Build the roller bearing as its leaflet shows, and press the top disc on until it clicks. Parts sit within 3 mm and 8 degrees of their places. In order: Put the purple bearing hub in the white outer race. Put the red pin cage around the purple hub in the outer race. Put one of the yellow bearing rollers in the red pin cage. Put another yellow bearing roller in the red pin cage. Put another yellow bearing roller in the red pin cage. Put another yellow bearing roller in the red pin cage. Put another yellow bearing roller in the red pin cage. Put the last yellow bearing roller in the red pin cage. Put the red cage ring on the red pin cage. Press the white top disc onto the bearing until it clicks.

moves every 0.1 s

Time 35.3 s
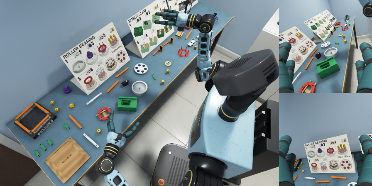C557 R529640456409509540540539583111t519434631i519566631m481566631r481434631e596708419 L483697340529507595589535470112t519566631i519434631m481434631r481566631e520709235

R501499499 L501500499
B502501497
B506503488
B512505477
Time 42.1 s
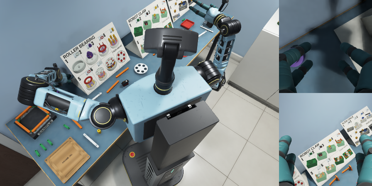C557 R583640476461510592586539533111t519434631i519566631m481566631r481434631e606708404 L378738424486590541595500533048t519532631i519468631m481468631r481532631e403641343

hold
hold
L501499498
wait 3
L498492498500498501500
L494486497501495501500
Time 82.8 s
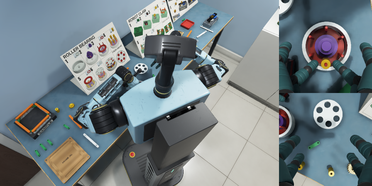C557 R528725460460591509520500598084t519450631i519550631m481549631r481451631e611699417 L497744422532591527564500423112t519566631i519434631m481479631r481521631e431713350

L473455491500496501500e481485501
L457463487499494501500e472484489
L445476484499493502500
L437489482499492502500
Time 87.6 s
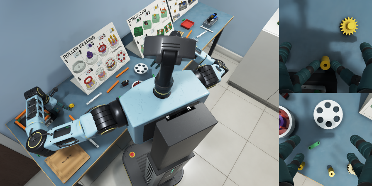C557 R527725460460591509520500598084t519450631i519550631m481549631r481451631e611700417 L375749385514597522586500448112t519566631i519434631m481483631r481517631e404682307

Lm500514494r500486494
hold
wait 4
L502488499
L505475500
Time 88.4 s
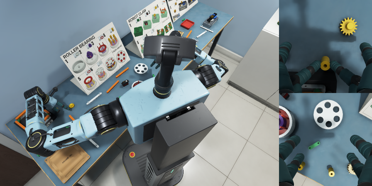C557 R527725460460591509520500598084t519450631i519550631m481549631r481451631e611700417 L375747385513597522586500448112t519566631i519434631m481485630r481515630e404682306

L512459502500499500500
L521450504500498500500e495471492
L532448507500495500500
L540453509500493500500
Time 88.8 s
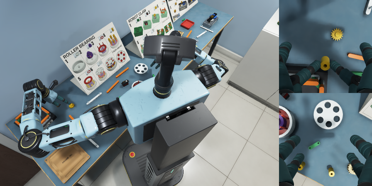C557 R527725460460591509520500598084t519450631i519550631m481549631r481451631e611699417 L382732387512597523587501451112t519566631i519434631m481485630r481515630e403673304

L551468512500491499500
L558482515500490499500
L563492518500490499500
L565495521500491499500
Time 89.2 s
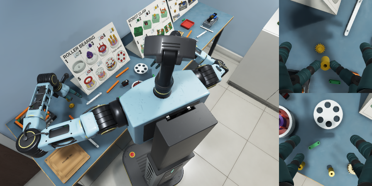C557 R527725460460591509520500598084t519450631i519550631m481549631r481451631e611699417 L400726393509597523592501461112t519566631i519434631m481485630r481515630e402670303

L565495523501492499500
L564494525501493499500
L561494529
L557494533
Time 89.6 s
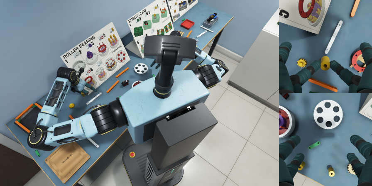C557 R527725460460591509520499598084t519450631i519550631m481549631r481451631e611699417 L421724401508597524595500468112t519566631i519434631m481485630r481515630e403683312

L551495536500502500500
L543497536501505500500
L533498531501506500500
L525499524501506500500
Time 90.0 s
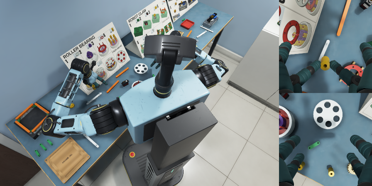C557 R528725460460591509520500598084t519450631i519550631m481549631r481451631e611699417 L434723413509597524593500464112t519566631i519434631m481485630r481515630e407693329

L515499514
hold
hold
hold
hold
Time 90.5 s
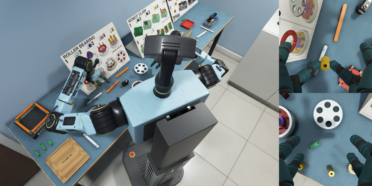C557 R528725460460591509520500598084t519450631i519550631m481549631r481451631e611699417 L437723416510597524592500462112t519566631i519434631m481485630r481515630e409695334

hold
hold
L499500498
hold
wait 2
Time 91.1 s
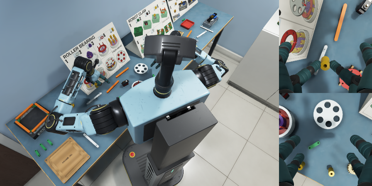C557 R528725460460591509520500598084t519450631i519550631m481549631r481451631e611699417 L436723416510597524592500462112t519566631i519434631m481485630r481515630e409695333

hold
B499497502
B495490510
B490479520
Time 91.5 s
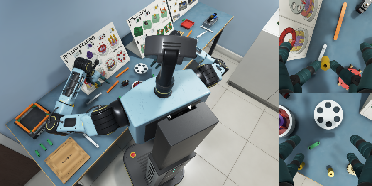C557 R527725460460591508519500598084t519450631i519550631m481549631r481451631e612699418 L437724415510597524593500463112t519566631i519434631m481485630r481515630e411695332

B484468530
B480459539
B477451547
B475445552
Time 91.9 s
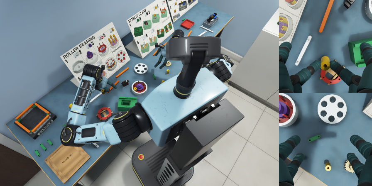C557 R532725460459591504508499600084t519450631i519550631m481549631r481451631e621699427 L448723404507597525596500473112t519566631i519434631m481485630r481515630e430695319

B474442555
B474442555
B475443554
B476447550
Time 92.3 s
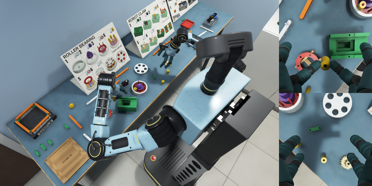C557 R540725461459591496489500599084t519450631i519550631m481549631r481451631e631699443 L467723390502597526600500492112t519566631i519434631m481485630r481515630e461695305

B478453545
B482461537
B486471528
B491482518
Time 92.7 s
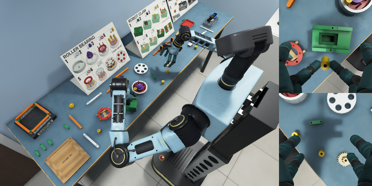C557 R544725462460591492479500598084t519450631i519550631m481549631r481451631e637700455 L478723385499597526600500502112t519566631i519434631m481485630r481515630e484695298

B496492507
hold
hold
hold
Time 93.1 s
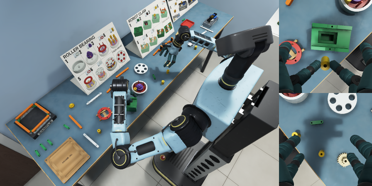C557 R543725462460591492479500598084t519450631i519550631m481549631r481451631e637700456 L478724384499597526600500502112t519566631i519434631m481485630r481515630e487695298

hold
L504489505
L507481514500499500500
L513479532500497500500
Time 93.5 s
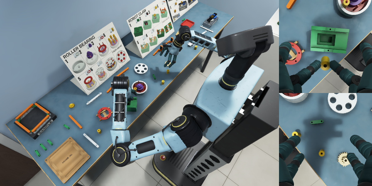C557 R544725462460591492479499598084t519450631i519550631m481549631r481451631e638699456 L479721386499597526600500502112t519566631i519434631m481485630r481515630e486695300

L519484549500496500500
L524491561500495500500
L527496566500495500500
L528502566501495501500
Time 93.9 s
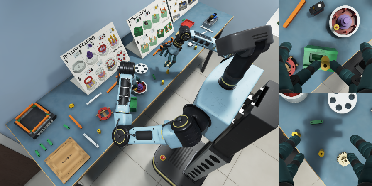C557 R544725462460591492479500598084t519450631i519550631m481549631r481451631e638699456 L486717403499597525600500508112t519566631i519434631m481485630r481515630e486696320

L527508566501495501500
L526515565501495501500
L525522562501495501500
L522530554501496501500
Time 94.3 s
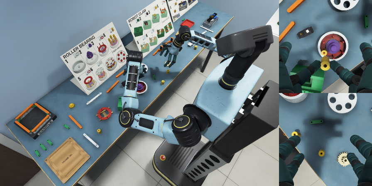C557 R544725462460591492479500598084t519450631i519550631m481549631r481451631e638699456 L495723428497597524599500514112t519566631i519434631m481485630r481515630e492695340

L518535544502496501500
L513535529
L507531515
L503521506
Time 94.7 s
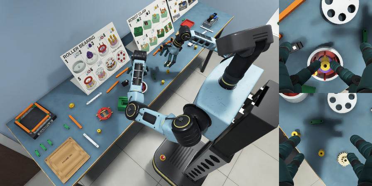C557 R544725462460591492479500598084t519450631i519550631m481549631r481451631e638699456 L499733438496597525599500517112t519566631i519434631m481485630r481515630e499696349

L501511501
Le499499500
hold
hold
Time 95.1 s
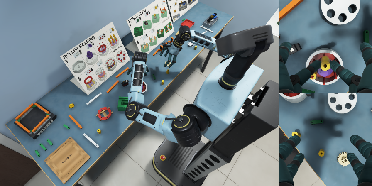C557 R544725462460591492479500598084t519450631i519550631m481549631r481451631e638699456 L499735438495597525599500517112t519566631i519434631m481485630r481515630e499697349

hold
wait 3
L499499498
hold
hold
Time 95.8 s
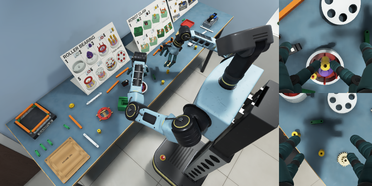C557 R544725462460591492479500598084t519450631i519550631m481549631r481451631e638699456 L499735438495597526599500517112t519566631i519434631m481485630r481515630e499697349

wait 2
L500502499
L500504499500501500500
L500505499
L500506499
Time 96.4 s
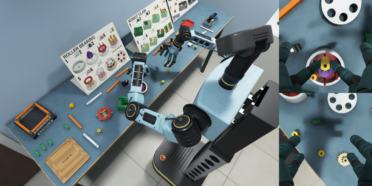C557 R544725462460591492479500598084t519450631i519550631m481549631r481451631e638699456 L499736438495597526599500516112t519566631i519434631m481485630r481515630e499697349

L500506498500501500500
L500506498
L500506498
L500506498
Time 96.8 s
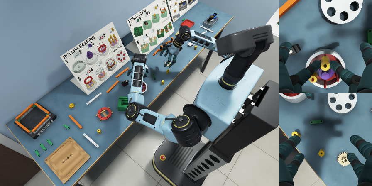C557 R544725462460591492479500598084t519450631i519550631m481549631r481451631e638699456 L499738438496597525599500515112t519566631i519434631m481485630r481515630e499697348

L500507498
L500507498
L500506498
L500506498
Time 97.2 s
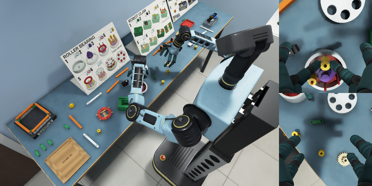C557 R544725462460591492479500598084t519450631i519550631m481549631r481451631e638699456 L499741438496597525599500515112t519566631i519434631m481485630r481515630e500698348

L500506498
L500506499
L500506499
L500506499
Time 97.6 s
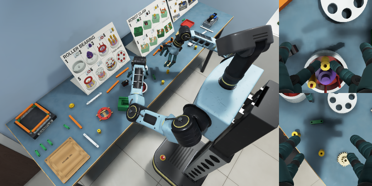C557 R544725462460591492479500598084t519450631i519550631m481549631r481451631e638699456 L498743438496597525599500515112t519566631i519434631m481485630r481515630e500699348

L500506498
L500506498
L500507498
L500506499
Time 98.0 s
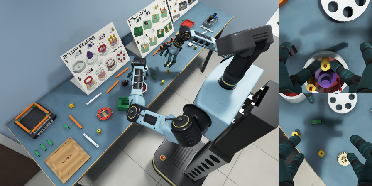C557 R544725462460591492479500598084t519450631i519550631m481549631r481451631e638699456 L498745438496597525599500515112t519566631i519434631m481485630r481515630e500700347

L501504499
hold
hold
hold
Lm500494500r500506500
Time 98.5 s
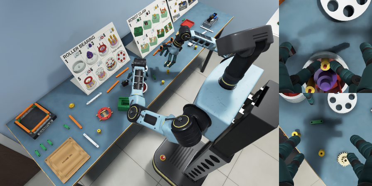C557 R544725462460591492479500598084t519450631i519550631m481549631r481451631e638699456 L499747438496597525599500515112t519566631i519434631m481485630r481515630e501700347

Lm500492499r500508499
hold
Lm500494500r500506500
Lm500499501r500501501
Lm500501502r500499502
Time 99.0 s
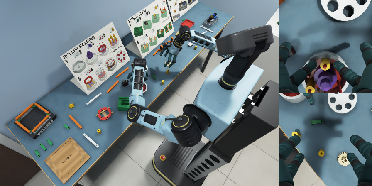C557 R544725462460591492479500598084t519450631i519550631m481549631r481451631e638699456 L499747438496597525599500515112t519566631i519434631m481477630r481522630e501700347

hold
Lm500502501
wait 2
R502506498500504500500t500512500i500488500m500489500r500512500 L499488498
R504514498500508500500 L497476496
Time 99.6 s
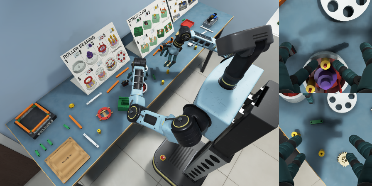C557 R544726462460591492481500598072t519456631i519545631m481544632r481456631e638699456 L498745438496597526599500515112t519566631i519434631m481479631r481521631e501700347

R507522497500513499500t500511500i500488500m500490500r500512500 L490463490501500500500
R509527497500517499500t500512500i500488500m500489500r500512500 L482456482502500500500
R509529496500518499500t500512500i500488500m500489500r500512500 L471458473503500501500e476489477
R509528497500518499500t500512500i500488500m500488500r500512500 L462464465503500501500
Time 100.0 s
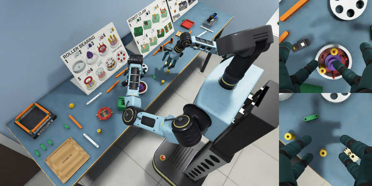C557 R547735462460592499499500600044t519471631i519531631m481531632r481470631e642701453 L492732432495596528599501515112t519566631i519434631m481479631r481521631e496697343

R507525497500514499500t500503499i500495499m500494499r500505499 L456474460504500500500
R505520498500510499500t500512497i500482495m500481495r500518495 L453481457504500500500
R503514498t500504499i500495499m500494499r500506499 L451488456504500500500
Rt500510498i500485496m500485496r500515496 L451492455504500501500
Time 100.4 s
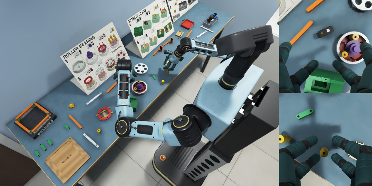C557 R548742461461592503510501600023t519480630i519519629m481519629r481483629e645703451 L477725419495594533599500515112t519566631i519434631m481479631r481521631e488696330

R501502498501501500500t500497502i500505502m500505502r500494502 L451495455504500501500
L451497455505500501500
L454499458
L459500462504500500500e495493465
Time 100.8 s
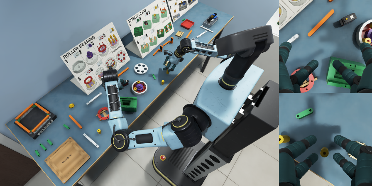C557 R548742461461592504510500599029t519477631i519523631m481522631r481478631e645703450 L461725405494592538599500515112t519566631i519434631m481479631r481521631e485696315

Rt500499500 L467499470503500501500
L476499478
L486499486
hold
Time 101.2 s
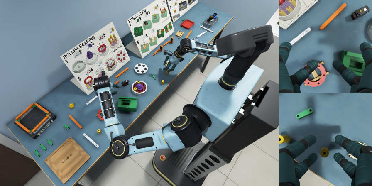C557 R548742461461592504511500599030t519477631i519523631m481523631r481477631e645703450 L453725398494591540599500515112t519566631i519434631m481479631r481521631e484694307

L498500497
hold
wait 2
L501499499501500500500
R500501499
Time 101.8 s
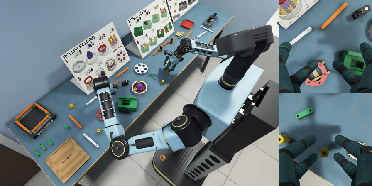C557 R548742461461592504510500599030t519477631i519523631m481523631r481477631e645703450 L453725397493591540599501515112t519566631i519434631m481479631r481521631e484694307

R499507498
R498513497e497508495
R499516498e498509494
R500516498
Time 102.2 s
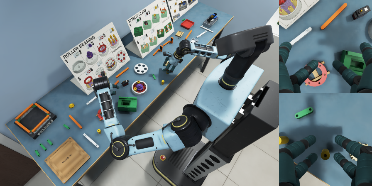C557 R548745461461592504510500599031t519477631i519523631m481523631r481477631e645704449 L453725397494591541599500515112t519566631i519434631m481479631r481521631e485694306

R501511499
R501506499
hold
hold
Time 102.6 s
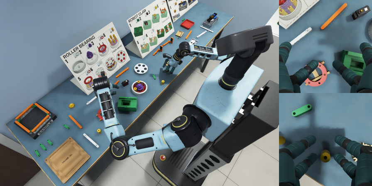C557 R548748461461592504510500599031t519477631i519523631m481523631r481477631e645705448 L453725397493591541599500515112t519566631i519434631m481479631r481521631e485694306

hold
Rt500491500i500509500m500492500r500508500
Rt500476501i500515502m500486496r500514496
Rt500476501i500515501m500486495r500514495
Rt500482501i500514501m500486495r500514495
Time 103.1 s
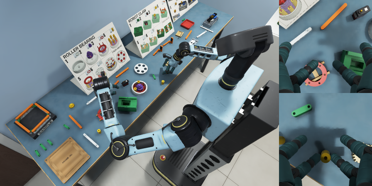C557 R548748461461592504510500599062t519457633i519535632m481516630r481485629e645705448 L453725397494591540599500515112t519566631i519434631m481479631r481521631e485694306

Rt500487500i500512500m500486494r500514494
Rt500488499i500509500
Rt500488499i500508500
Rt500490498i500506500
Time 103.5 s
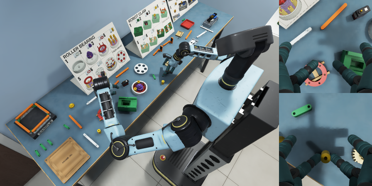C557 R548748461461592504510500599090t519440632i519547632m481515630r481485629e645705448 L453725397494591540599500515112t519566631i519434631m481479631r481521631e485694306

Ri500506500
Ri500505500
hold
hold
R499486498
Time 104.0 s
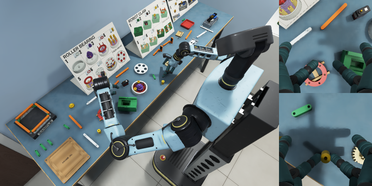C557 R548748461461592504510500599102t519435631i519553633m481515630r481485629e645705448 L453725397494591540599500515112t519566631i519434631m481479631r481521631e485694306

R496473495
R485461485
R473458475
R461462465
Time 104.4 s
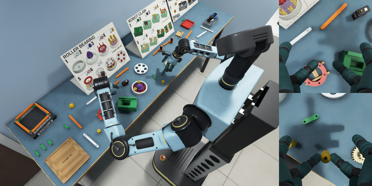C557 R544738457461592504511500599103t519435631i519554633m481515630r481485629e639705451 L453725397493591540599500515112t519566631i519434631m481479631r481521631e485694306

R454469458e436516499
R449478454e432515493
R447484452499499500500
R447491451e436501493
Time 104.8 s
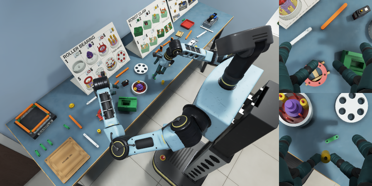C557 R528730443462592504511500599103t519434631i519554633m481515630r481485629e618710449 L453725397493591540599500515112t519566631i519434631m481479631r481521631e485694306

R447497451e440492496
R451504454e447489495
R456510459
R467514469
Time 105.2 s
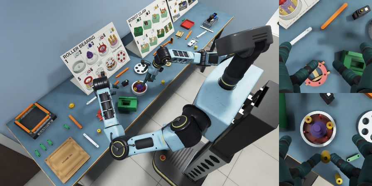C557 R513730429462593504510500599103t519434631i519554633m481515630r481485629e599708447 L453725397493591540599500515112t519566631i519434631m481479631r481521631e485694306

R478516479
R489513489
hold
hold
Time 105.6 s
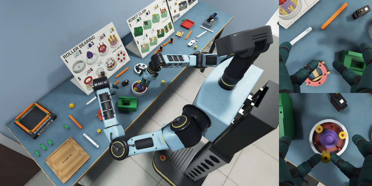C557 R505735422462592504510500600103t519434631i519554633m481515630r481485629e594708444 L453725397494591541599500515112t519566631i519434631m481479631r481521631e485694306

R501501500500500501500
hold
hold
R502501500
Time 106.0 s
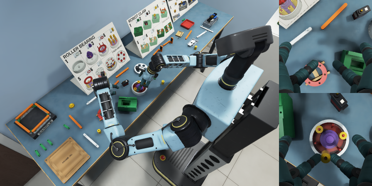C557 R505735422461592504510500600103t519434631i519554633m481515630r481485629e595708444 L453725397494591541599500515112t519566631i519434631m481479631r481521631e485694306

R501503500
R501504500500501500500
R501505500
R501506500
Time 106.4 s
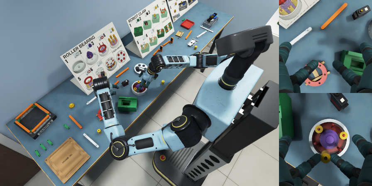C557 R505737422461592504511500599103t519434631i519554633m481515630r481485629e595709444 L453725397494591541599500515112t519566631i519434631m481479631r481521631e485694306

R501506500
R502506500
R502506500
R502506500
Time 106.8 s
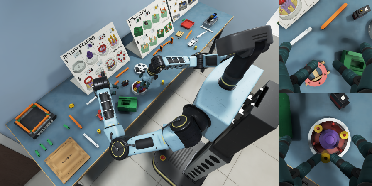C557 R505739422461592504511500599103t519434631i519554633m481515630r481485629e596709444 L453725397494591541599500515112t519566631i519434631m481479631r481521631e485694306

R502507499
R502507499
R502506499
R501506500
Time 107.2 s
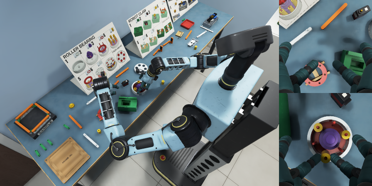C557 R505741422461592504511500599103t519434631i519554633m481515630r481485629e597710443 L453725397494591541599500515112t519566631i519434631m481479631r481521631e485694306

R501506500
R501506500
R501506500
R501506500
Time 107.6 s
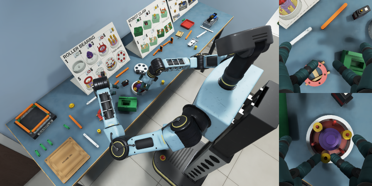C557 R505743422461592504511500599103t519434631i519554633m481515630r481485629e597710443 L453725397494591541599500515112t519566631i519434631m481479631r481521631e485694306

R501506500
R501506500
R501506500
R502505500
